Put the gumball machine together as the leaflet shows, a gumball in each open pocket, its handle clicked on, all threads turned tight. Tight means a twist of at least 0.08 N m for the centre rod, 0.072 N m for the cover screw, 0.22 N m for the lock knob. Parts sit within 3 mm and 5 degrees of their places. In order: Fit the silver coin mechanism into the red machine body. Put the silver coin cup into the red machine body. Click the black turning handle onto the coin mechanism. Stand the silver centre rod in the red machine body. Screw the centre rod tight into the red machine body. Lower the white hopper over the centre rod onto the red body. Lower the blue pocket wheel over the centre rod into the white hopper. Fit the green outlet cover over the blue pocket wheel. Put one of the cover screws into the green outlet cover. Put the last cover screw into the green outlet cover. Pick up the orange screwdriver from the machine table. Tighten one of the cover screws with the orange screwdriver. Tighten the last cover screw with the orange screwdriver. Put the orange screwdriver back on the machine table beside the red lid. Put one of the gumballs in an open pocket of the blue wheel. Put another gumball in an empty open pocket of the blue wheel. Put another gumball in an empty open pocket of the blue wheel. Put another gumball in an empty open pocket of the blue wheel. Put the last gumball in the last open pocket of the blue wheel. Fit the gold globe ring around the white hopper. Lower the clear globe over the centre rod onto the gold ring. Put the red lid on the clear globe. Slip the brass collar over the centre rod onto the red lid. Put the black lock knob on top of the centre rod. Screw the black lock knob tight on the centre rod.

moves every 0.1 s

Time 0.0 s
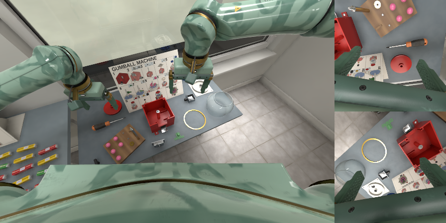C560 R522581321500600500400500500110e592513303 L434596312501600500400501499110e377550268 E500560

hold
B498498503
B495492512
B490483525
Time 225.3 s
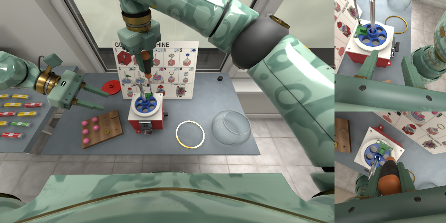C560 R485564334500600501578500562029e549528307 L448576307580560500499501400046e366531247 E500560

R501502500499559501500
R501502500499558501500e504487500
R501502500499558500500
R500502500499558500500
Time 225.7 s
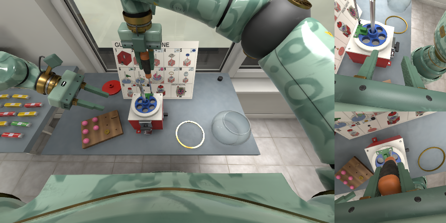C560 R485564335500600501599500484029e551521307 L448576307580560500499501400046e366531247 E500560

R501502499499559500500
R501502499499558501500
R501502499499558501500
R500502499499558500500
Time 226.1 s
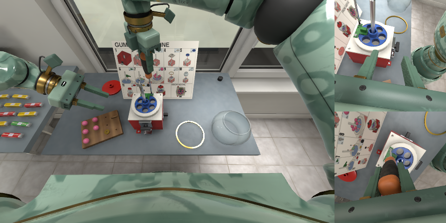C560 R485564334500600501554501416029e552514306 L448576307580560500499501400046e366531247 E500560

R500502498499558500500
R500502498499558500500
R501502499499558501500
R501502498499557501500
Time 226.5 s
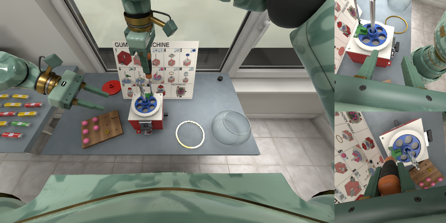C560 R486564334499600501473500404029e552506304 L448576307580560500499501400046e366531247 E500560

R500502498499557500500
R499502498499557500500
R499502498499558500500e495493497
R500502498499558500500e498498499
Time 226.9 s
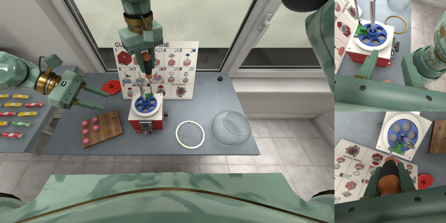C560 R485564334500600501411500454029e550500301 L448576307580560500499501400046e366531247 E500560

R500502499499558500500e499501500
R500502499499558500500e499501500
R499502499499554500500e499503501
R500502499499534500500
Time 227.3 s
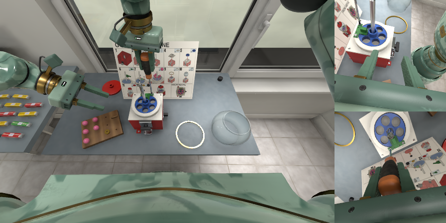C560 R485564334500600501405500531029e550500301 L448576307580560500499501400046e366531247 E500560

R500502499499513500500
hold
R500502498500500500500
hold
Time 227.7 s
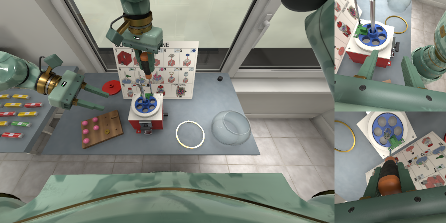C560 R485564334500600501407499536029e550500301 L448576307580560500499501400046e366531247 E500560

hold
R500498499499492500500
R500495499499482500500
R501495500500465500500
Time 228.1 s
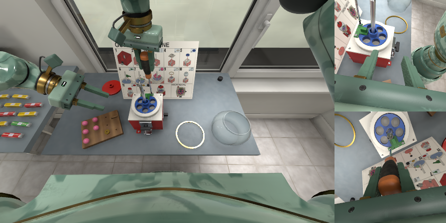C560 R485563333500600500402500519029e550501301 L448576307580560500499501400046e366531246 E500560

R502497500500451500500
R501499500500444500500
R500499500501442499500
R500499500501443499500
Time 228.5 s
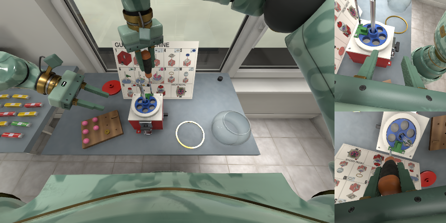C560 R485563334500600501418500443029e552508304 L448576307580560500499501400046e366531246 E500560

R501499500501442500500
R501500501500442500500
R500500501501441500500
R499500500501442500500
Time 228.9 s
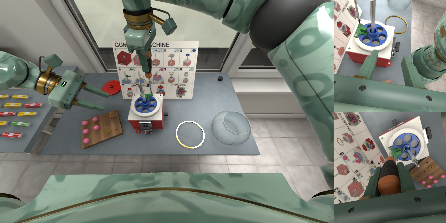C560 R486563334499600500478500403029e552516306 L448576307580560500499501400046e366531246 E500560

R499499500501443500500
R500499500501443499500
R500499501501443499500
R499500500501442500500
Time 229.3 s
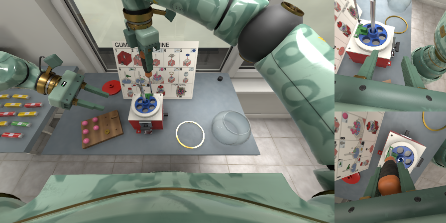C560 R485563335500600500565500424029e551524307 L448576307580560500499501400046e366531246 E500560

R499500499501442500500
R499499499501443500500
R500499500501442499500
R499500499501442499500e497507499
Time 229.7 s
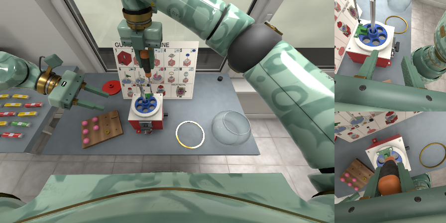C560 R485563334500600500600500497029e549531307 L448576307580560500499501400046e366531246 E500560

R499500499501443500500e500502500
R500499499501443500500e500498501
R500499499500443500500e501498500
R500499498500442500500e500499500
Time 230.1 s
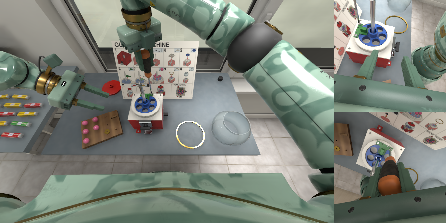C560 R485563334500600500577500564029e548530307 L448576307580560500499501400046e366531246 E500560

R500500498501447500500
R500503499501472500500
R500506500500503500500
R500504500499531500500
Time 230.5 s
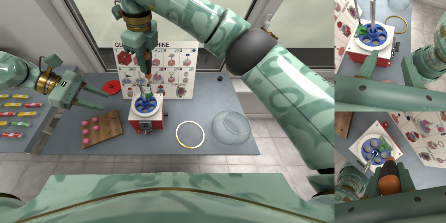C560 R485565334500600500549500587029e548532307 L448576307580560500499501400046e366531247 E500560

R500502500500548500500
R500501500500557500500
R501501500499558500500
R501501501499558500500
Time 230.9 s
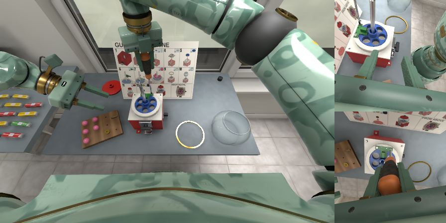C560 R485565334500600501597500525029e550526307 L448576307580560500499501400046e366531247 E500560

R501501500499558500500
R501501500499557500500
R501501499499558500500
R501501499499558500500
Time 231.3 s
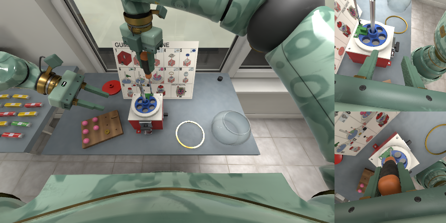C560 R485565335500600500584500445029e552518306 L448576307580560500499501400046e366531247 E500560

R501502499499558500500
R500502499499558500500
R500502499499558500500
R500502498499557500500
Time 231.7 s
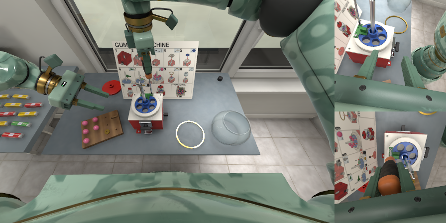C560 R485565334500600500526500403029e552510305 L448576307580560500499501400046e366531247 E500560

R501502498500558500500
R500502498500558500500
R500502499499558500500
R500502499499557500500
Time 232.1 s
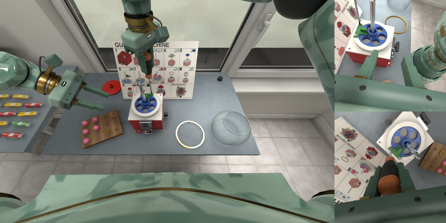C560 R486564334499600500437500422029e551503302 L448576307580560500499501400046e366531247 E500560

R500502498499557500500e497493497
R500502498500558500500e498497499
R499502498499558500500e498500500
R499502499499558500500e499501500
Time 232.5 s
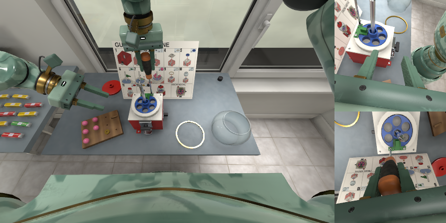C560 R485564334499600500401499484029e550500301 L448576307580560500499501400046e366531247 E500560

R499502499499555500500e499501500
R500502499500535500500
R500502499500513500500
hold
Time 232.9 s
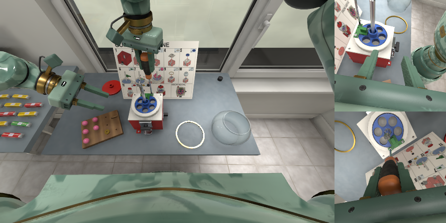C560 R485564334499600501406499535029e550499301 L448576307580560500499501400046e366531247 E500560

hold
R500498499500492500500
R500495499500483500500
R501495499500466500500
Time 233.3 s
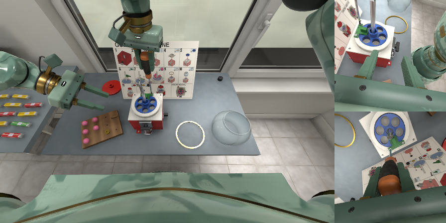C560 R485563333499600500402499520029e550500301 L448576307580560500499501400046e366531246 E500560

R501497499500451500500
R501499500501443499500
R501499501501443499500
R500499501501442500500
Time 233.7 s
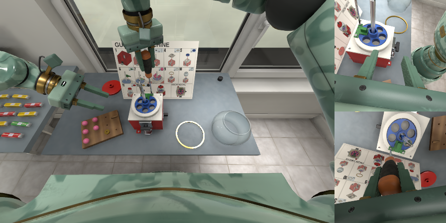C560 R486563334500600500418500443029e552507304 L448576307580560500499501400046e366531246 E500560

R501500500500442500500
R501500500500442500500
R500499501501443500500
R499499501501443500500
